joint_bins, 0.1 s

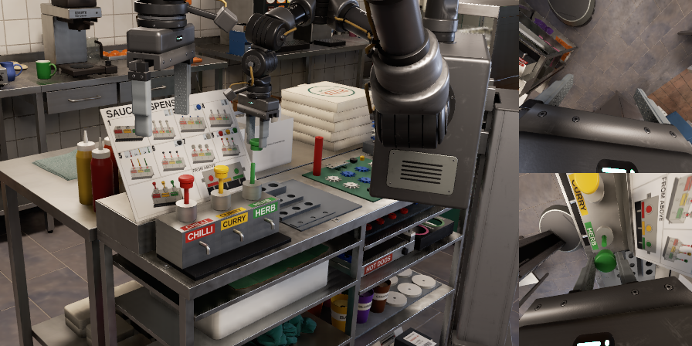R joints 112 34 -114 116 -72 11 -71, 481 -245 263, 0 0 -100, 87 -49 0, 36. L joints -6 142 10 102 -75 50 117, 387 501 523, 0 0 -100, 0 100 0, 110. Torso joints 921. Base. Camera 23 1252 746, 27 -90 -34, -95 -30 3

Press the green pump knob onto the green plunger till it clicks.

128 128 128 128 128 128 128 69 128 128 128 128 128 128 128 255 128 128 128 128
